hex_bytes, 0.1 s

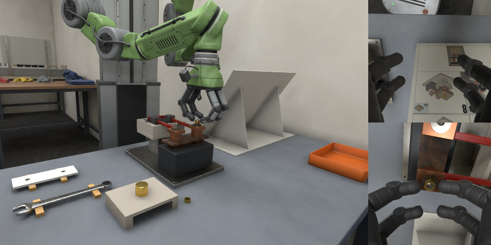R 54 146 587, 0 100 0, -77 0 64, 20, tips 19 -18 130, 18 18 131, -18 17 130, -18 -17 130. L 82 103 829, -1 100 0, 78 0 63, 72, tips 18 44 146, 18 -44 147, -18 -44 147, -18 44 147. Base. Camera 271, 1 25 97, 100 -5 0

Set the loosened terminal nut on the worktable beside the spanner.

8027D47FC7FB803AA4D848008008008008008008008008008008008008008008008008008006CC800800800800800800800800800800800800800800800
